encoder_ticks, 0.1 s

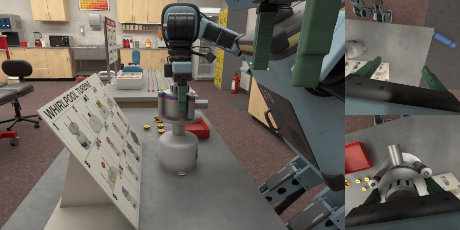R joints 143 5 -97 99 111 -82 83, 409 53 199, -1 0 -100, -14 99 1, 91. L joints 60 121 1 122 131 -100 28, 295 418 348, 0 0 -100, 0 100 0, 110. Torso joints 347. Base. Camera 408 682 375, 3 -95 -32, -100 -4 1
3678,2110,941,3176,3316,1119,2988,91,2725,3421,2061,3435,3533,908,2367,110,347,0,0,2048

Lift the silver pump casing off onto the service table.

3701,2113,970,3157,3344,1085,2977,81,2728,3421,2060,3436,3534,908,2368,110,347,0,0,2048
